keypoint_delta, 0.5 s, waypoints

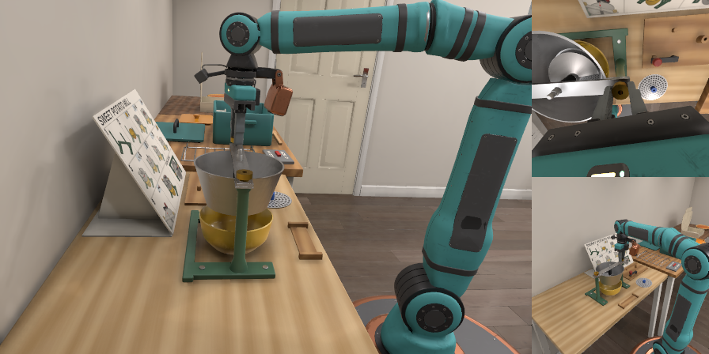R -51 212 847, 0 100 0, -29 0 96, 27. Camera 425, 3 34 94, 100 -8 0

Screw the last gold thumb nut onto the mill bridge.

R500501501488500524510500474
